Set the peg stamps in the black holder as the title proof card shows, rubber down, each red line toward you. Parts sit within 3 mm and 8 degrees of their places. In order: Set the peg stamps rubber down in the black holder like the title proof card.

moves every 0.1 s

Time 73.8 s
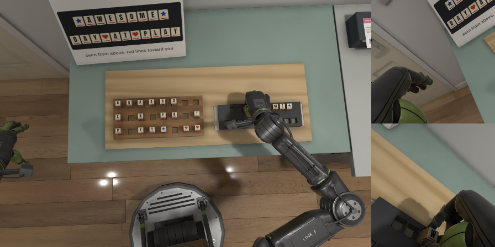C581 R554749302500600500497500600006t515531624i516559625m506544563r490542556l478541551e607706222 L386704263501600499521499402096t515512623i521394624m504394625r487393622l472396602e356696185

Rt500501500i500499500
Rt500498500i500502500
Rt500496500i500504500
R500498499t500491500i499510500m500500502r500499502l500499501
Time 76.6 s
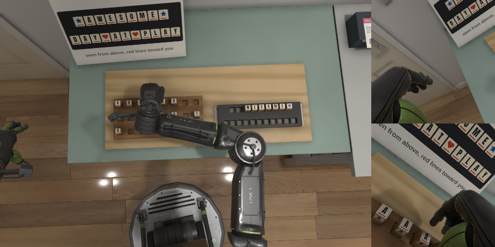C581 R469745308500600500497500600020t515523624i515571626m507543574r490540566l479539560e543706262 L386704263501600499521499402096t515512623i521394624m504394625r487393622l472396602e356696185

hold
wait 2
R502499500
R503499500
hold
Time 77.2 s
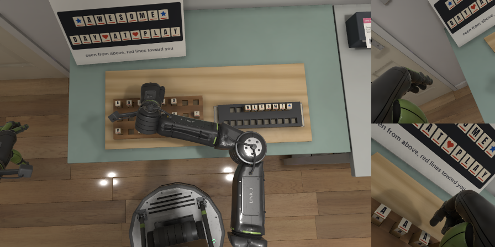C581 R469745308500600500497500600020t515523624i515571626m507543574r490540566l479539560e544706262 L386705263501600499521499402096t515512623i521394624m504394625r487393622l472396602e356696185

hold
hold
R501505499t500504501i500494500
R500511499
R501512499t500505500i500494500
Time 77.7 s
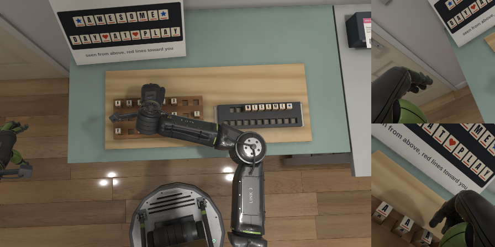C581 R469747308500600500497500600015t515525625i515567626m507543574r490540566l479539560e544708262 L386704263501600499521499402096t515512623i521394624m504394625r487393622l472396602e356696185

R501509499t500506500i500494500
R501505499t500506500i501494500
Rt500505500i501493500
Rt500506500i501493500
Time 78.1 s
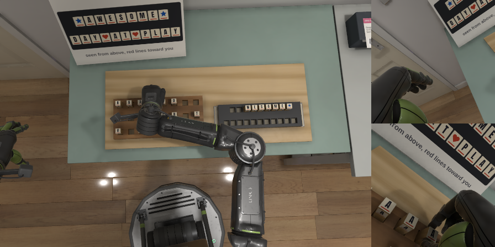C581 R469750308500600500497500600007t515531625i516561626m507543574r490540566l479539560e544709262 L386704263501600499521499402096t515512623i521394624m504394625r487393622l472396602e356696185

R501497499t501505498i501494498l500500499
R501491499t501511496i502489495m500500497r500500497l500500498
R502482499t501516494i502485493l501500497
R503469499i502486495m500500497r500500497
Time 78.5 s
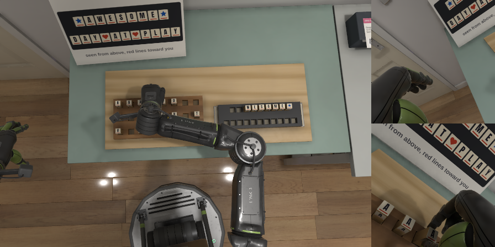C581 R469747308500600500497500600005t515531624i516559625m507543572r490540564l479539558e544707262 L386705263501600499521499402096t515512623i521394624m504394625r487393622l472396602e356696185

R508459499m500500497r500500497l501501497
R524463498500500499500t502514496m500500497r500500497e518480498
R541473497m500500497r500500497l500500498
R551486496m500500497r500500497l500500498
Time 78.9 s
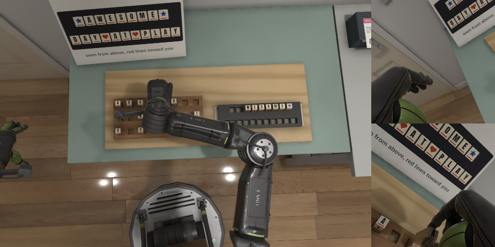C581 R479732307500600500497500600005t515532624i516560626m507543569r490540561l479540555e552700261 L386704263501600499521499402096t515512623i521394624m504394625r487393622l472396602e356696185

R554495496
R555499496m500500497r500501497l500501498
R555500495e548503480
R555499495m500500497l500501498e546501477
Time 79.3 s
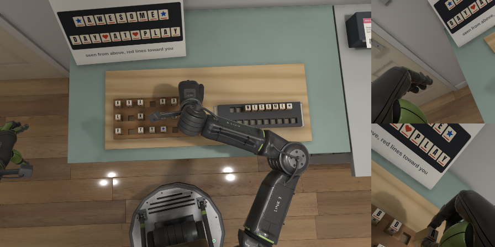C581 R503731305500600501497499600005t515532624i516560626m507544565r490540557l479540552e573702254 L386704263501600499521499402096t515512623i521394624m504394625r487393622l472396602e356696185

R555499495e544501474
R555499496m500501498r500501499l500501499
R555500496
R553503496
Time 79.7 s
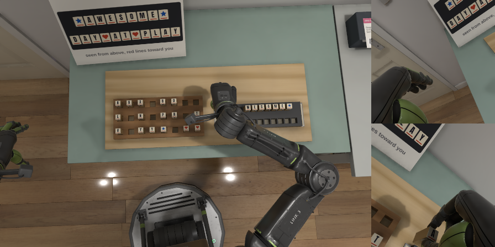C581 R527731303500600501497499600005t515532624i516560626m507544563r490541556l478541551e592703241 L386704263501600499521499402096t515512623i521394624m504394625r487393622l472396602e356696185

R552507496r499502499
R544514496
R534521496
R519521498
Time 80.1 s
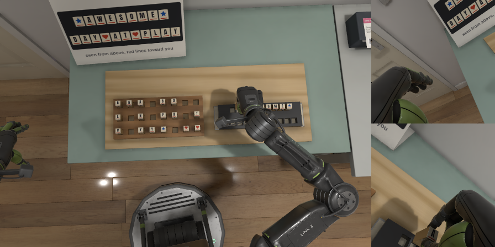C581 R547737302500600500496500600005t515532624i516560626m507545563r490543556l478541551e604705228 L386704263501600499521499402096t515512623i521394624m504394625r487393622l472396602e356696185

R507516499500500501500
R501508499
hold
hold
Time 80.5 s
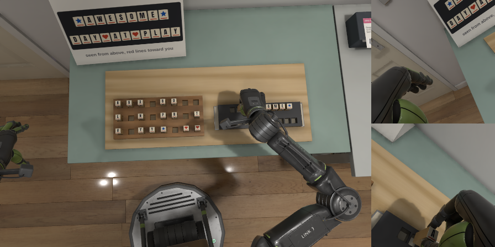C581 R548742302500600500496500600005t515532624i516560626m507545563r490543556l478541551e605706226 L386704263501600499521499402096t515512623i521394624m504394625r487393622l472396602e356696185

hold
hold
hold
R499499499
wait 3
R500500499
R500502498
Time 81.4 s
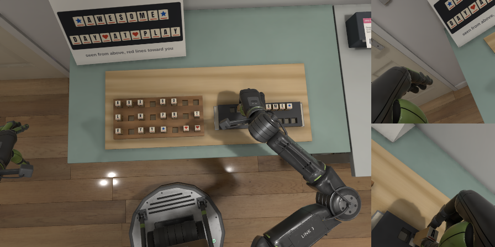C581 R548742302500600500496500600005t515532624i516560626m507545563r490543556l478541551e605706226 L386704263501600499521499402096t515512623i521394624m504394625r487393622l472396602e356696185

R501504498
R501504499
R500504499
R500504499
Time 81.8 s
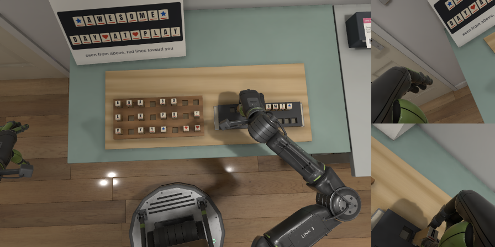C581 R548744302500600500497500600005t515532624i516560626m507545563r490543556l478541551e605706225 L386704263501600499521499402096t515512623i521394624m504394625r487393622l472396602e356696185

R500504499
R500505499
R500505499
R500504499
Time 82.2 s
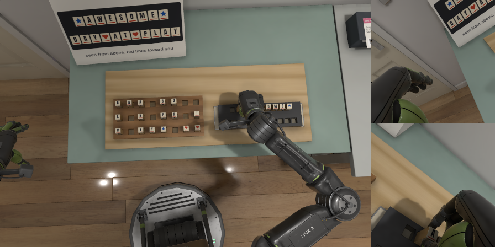C581 R548747302500600500497500600005t515532624i516560626m507545563r490543556l478541551e605707225 L386704263501600499521499402096t515512623i521394624m504394625r487393622l472396602e356696185

R500504499
R500504499
R500503499
hold
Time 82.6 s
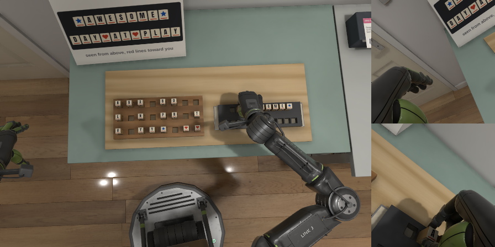C581 R548749302500600500497500600005t515532624i516560626m507545563r490543556l478541551e605707225 L386704263501600499521499402096t515512623i521394624m504394625r487393622l472396602e356696185

hold
Rt503511497i502488496
R500500499t501504499i501495499
Rt500499500i500501500
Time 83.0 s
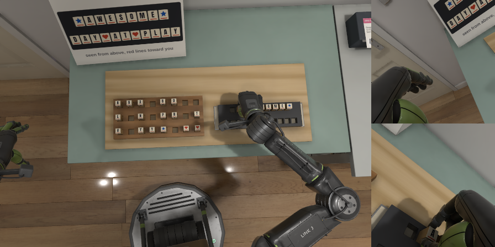C581 R548749302500600501497499600006t516532624i516560626m507545563r490543556l478541551e605707225 L386704263501600499521499402096t515512623i521394624m504394625r487393622l472396602e356696185

Rt499497500i499503500
R500499499t499495500i499505500
R500496499t499491500i499511500m500498503r500499502l501498502
R500490499t500494500i500509500m500499507r500498506l501498505
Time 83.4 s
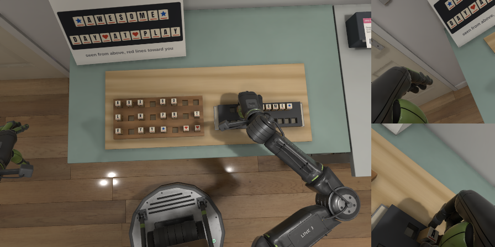C581 R548749302500600500497500600014t515526624i515566626m507544563r490543556l478541551e605707225 L386704263501600499521499402096t515512623i521394624m504394625r487393622l472396602e356696185

R498485498i500505500m500499507r500499505l500499504
R486481495m499500506r500499503l500499503e495493509
R473481492m499500505r501498504l500500502
R462487489m500500502
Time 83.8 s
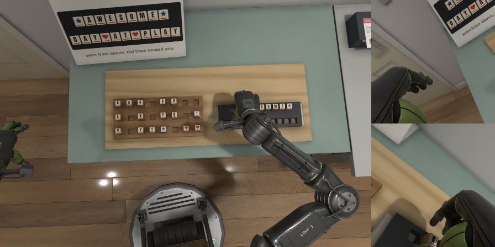C581 R542742300499600500497500600020t515523624i515571626m506543572r490540562l478539556e603705229 L386704263501600499521499402096t515512623i521394624m504394625r487393622l472396602e356696185

R455494488m500500502r500499503l501500502
R453498487m500501501
R453498486r500501501l500500502
R453498486m500501501r500501501l500500502
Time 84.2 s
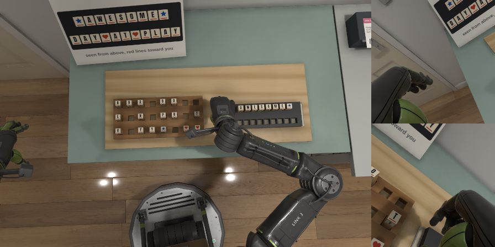C581 R522741294500600500497500600020t515523624i515571626m506543573r490539565l479539558e593706241 L386704263501600499521499402096t515512623i521394624m504394625r487393622l472396602e356696185

R453499486r500501501
R452499486e463498527
R453499486
R454499486
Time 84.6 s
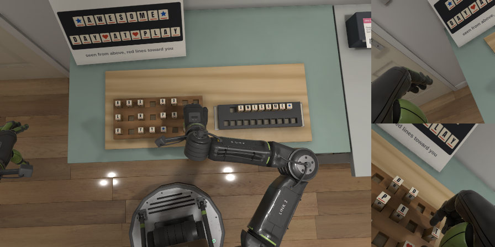C581 R500741289500600500497500600020t515523624i515571626m506544574r490540566l479539560e576706253 L386704263501600499521499402096t515512623i521394624m504394625r487393622l472396602e356696185

R455500486
R460502488
R468505490
R480508493
